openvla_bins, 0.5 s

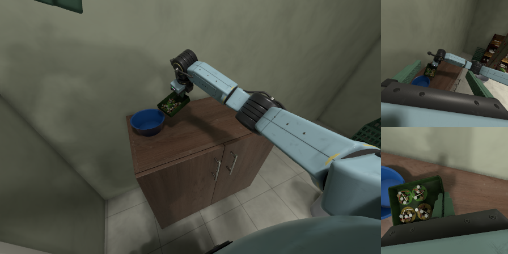R -39 -162 695, -10 30 95, 70 -66 28, 2. L -186 -177 184, 56 -27 78, 77 52 -38, 110. Camera 1295, 0 -75 -66

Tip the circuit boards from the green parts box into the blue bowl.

81 113 108 174 153 78 0 128 128 128 128 128 128 255
